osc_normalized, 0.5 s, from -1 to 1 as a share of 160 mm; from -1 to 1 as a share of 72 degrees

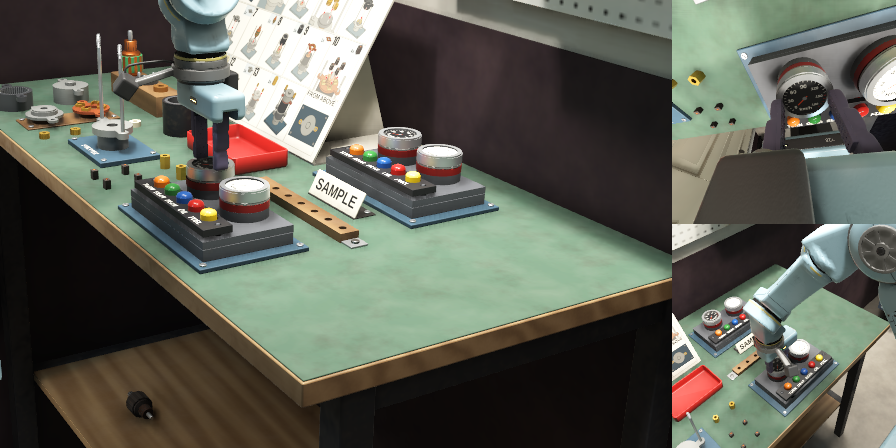R 491 45 80, 0 0 -100, -2 -100 0, 44. Camera -102 -1146 496, 52 78 -36, 84 -55 3

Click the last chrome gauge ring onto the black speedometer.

[-0.001, 0.000, 0.054, 0.000, 0.000, 0.000, -0.22]
